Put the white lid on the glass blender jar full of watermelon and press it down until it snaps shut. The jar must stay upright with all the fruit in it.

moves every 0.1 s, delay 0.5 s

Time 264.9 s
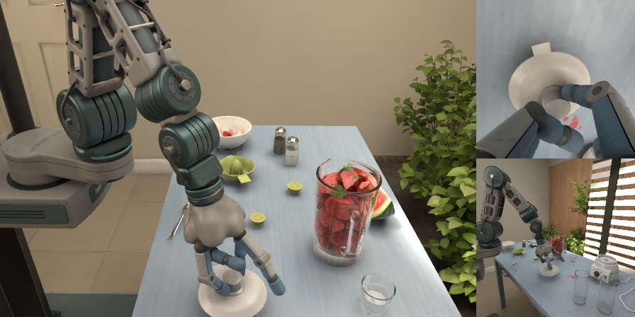C530 R495633373524596486584472453046t500528621i524500661m500593658r475500661e443515411

R522454513500495499500
R529459518500495499500
R534464522500494499500
R538472524500494498500
R541478526501495498500
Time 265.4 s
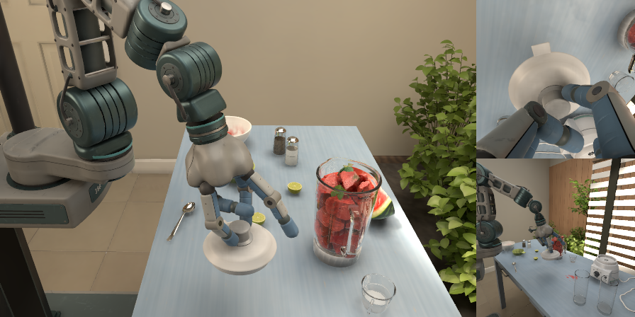C530 R500603376528595485587469462046t500528621i524500661m500593658r475500661e428513425

R544485528501495498500
R545491528501495498500
R543496527500495498500
R540499525500495497500
R534502522500494497500
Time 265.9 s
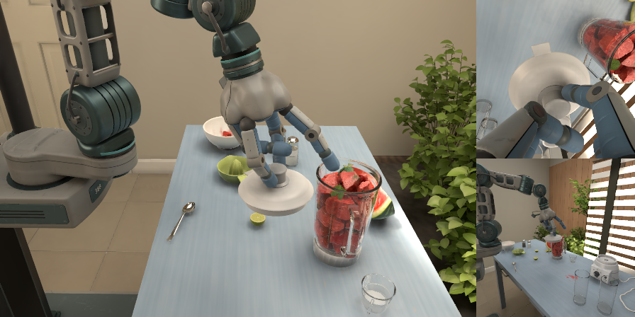C530 R517584387531594488590467471046t500528621i524500661m500593658r475500661e434513426

R529505519500494498500
R523507514500496498500
R517508511499497498500
R510507507
R505506503500499499500
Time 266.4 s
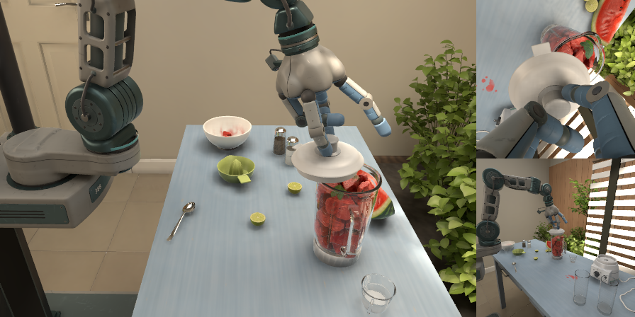C530 R539580402534594492591465479046t500528621i524500661m500593658r475500661e448515426

hold
hold
hold
hold
R499503500
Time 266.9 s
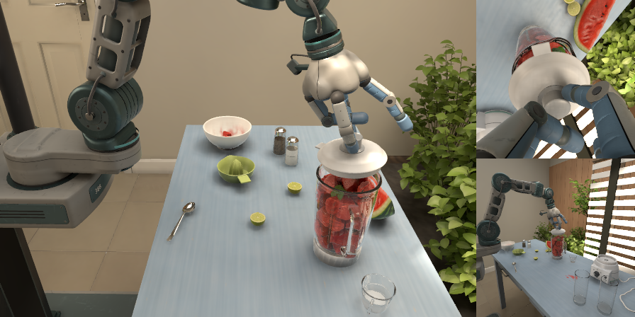C530 R549584409537593494592463485046t500528621i524500661m500593658r475500661e454517427

R498505501
R499506501
R500507500
R500508500
R499507500
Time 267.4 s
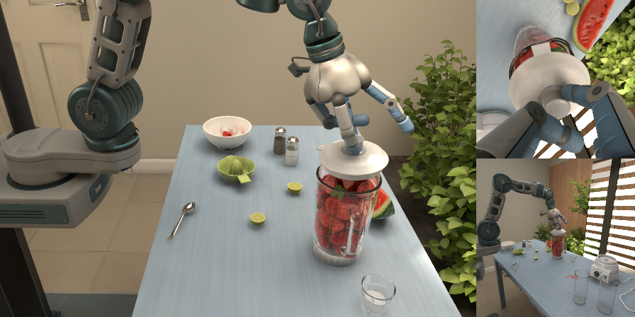C530 R549585409537593494591462485046t500528621i524500661m500593658r475500661e454517427

R498506501
R498506500
R498506500
R498505500
R500505500500499503500
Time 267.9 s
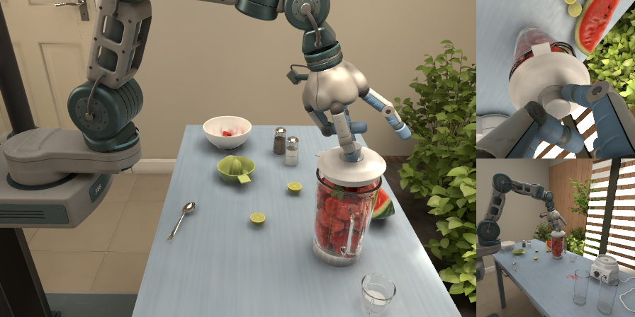C530 R548589409537593494591462485046t500528621i524500661m500593658r475500661e454517427

R503505500501499506500
R505505499502500507500
R505505499501500507500
R503506500
R501508500
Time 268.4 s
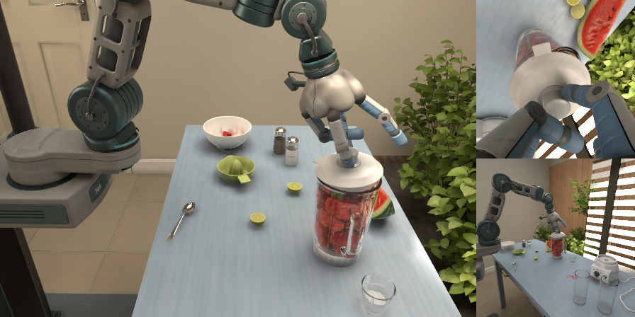C530 R548592409536593494592464485046t500528621i524500661m500593658r475500661e455517427

R500510500
R500513500
R500514500
R500516500
R500516500501500502500
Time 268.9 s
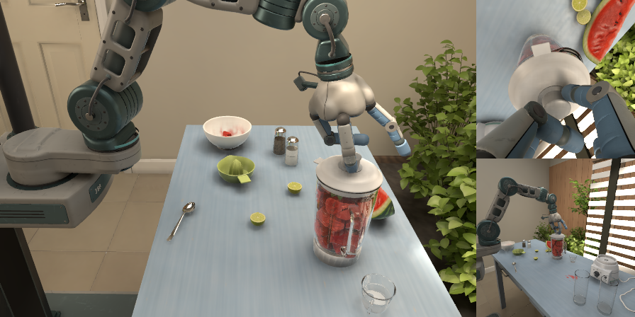C530 R549594409528596495595472485046t500528621i524500661m500593658r476500661e462520426

hold
hold
R500513501
R500509500
R500504500
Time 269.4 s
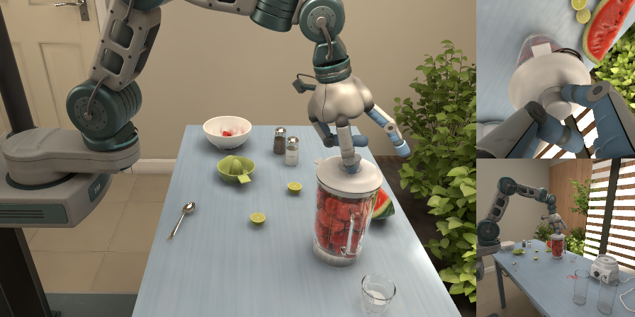C530 R549595409529596495594470485046t500528621i524500660m500593658r476500660e461520426

R500500500
R500497500
R500496500
hold
hold
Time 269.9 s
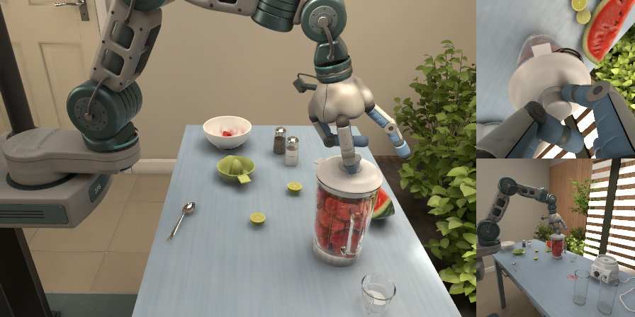C530 R549595409528596496595472485046t500528621i524500660m500593658r476500660e462520425

Ri509500500r492500500
hold
Ri507500500r493500499
Ri508500499r493500499
Ri507500499r493500499
Rr493500499
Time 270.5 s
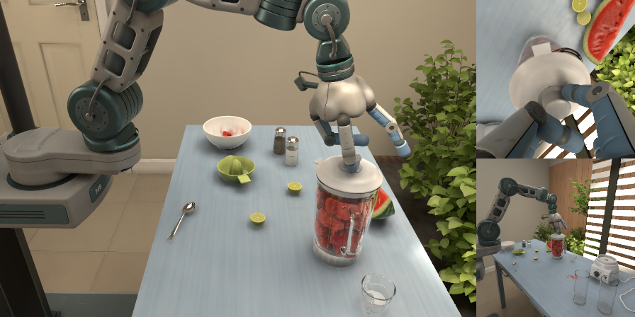C530 R549594409527596496595473485046t500528621i525500661m500593658r476500661e462520425

Ri507500498r493500499
Ri507500498r492500499
Ri508500499r492500499
Ri510500499r491500499
Ri511500499r490500499
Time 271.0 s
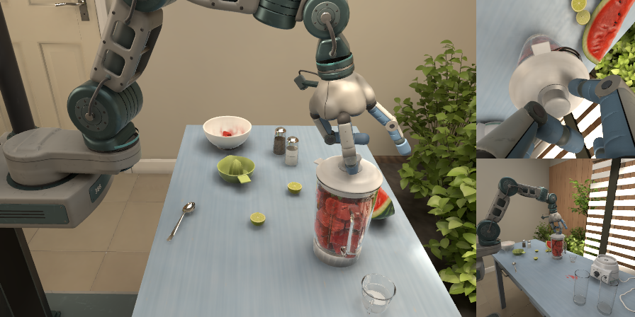C530 R549593409527596496595473485046t500528621i536500660m500593658r465500660e462520425

Ri510500499r489500499
R500499500
R498494501
R495488501
R491477502
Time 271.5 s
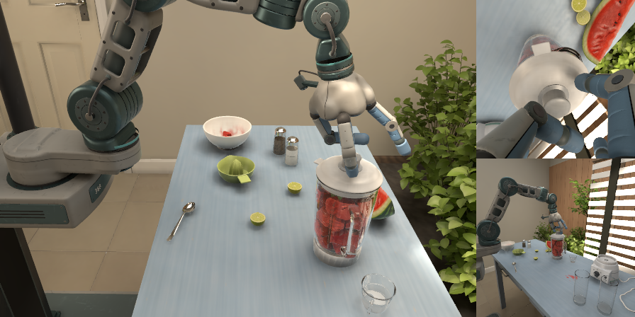C530 R549594409527596496595473485046t500528621i549500658m500593658r452500658e462520425

R486468502
R481464503
R478465504
R480471504
R482478503
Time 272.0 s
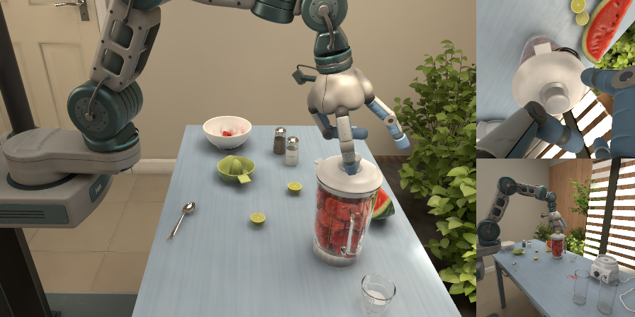C530 R547588409527596496595472485046t500528621i555500657m500593658r444500657e459519426

R487486502
R492491501
R496496501
hold
hold
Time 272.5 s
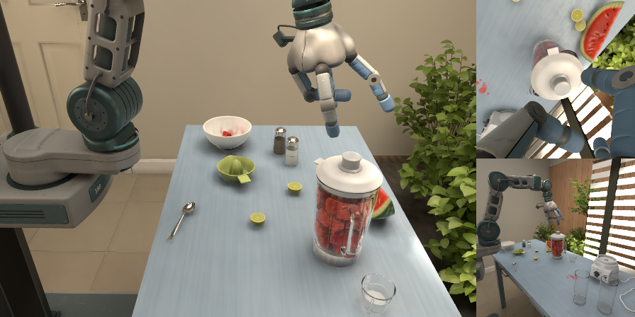C530 R537572411528596496595472485046t500528621i555500657m500593658r444500657e449515428

hold
hold
hold
hold
hold
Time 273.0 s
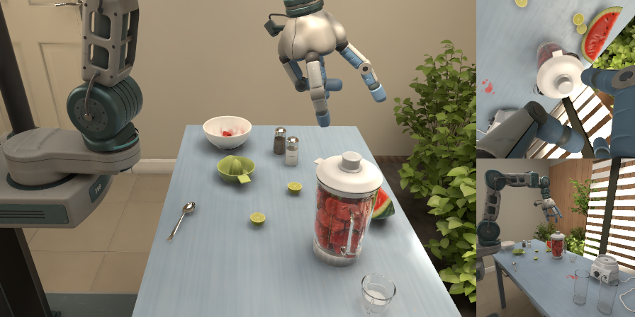C530 R535569411527596496595472485046t500528621i555500657m500593658r444500657e447514428

hold
hold
hold
hold
hold
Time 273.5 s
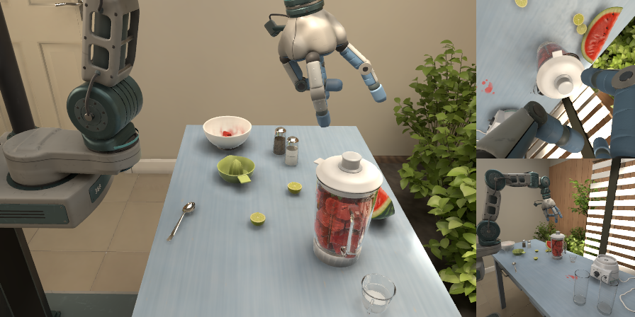C530 R535569411527596496595473485046t500528621i555500657m500593658r444500657e447515428

hold
hold
hold
hold
hold
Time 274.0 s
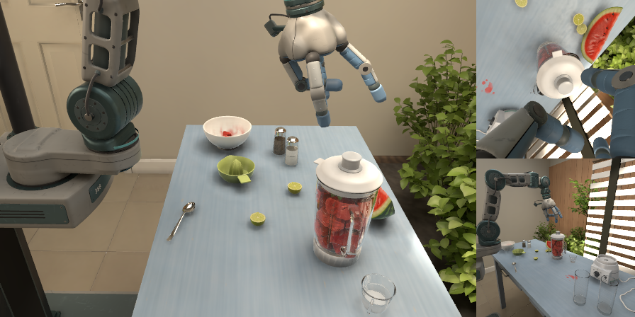C530 R535569411527596496595473485046t500528621i555500657m500593658r444500657e447515428

done
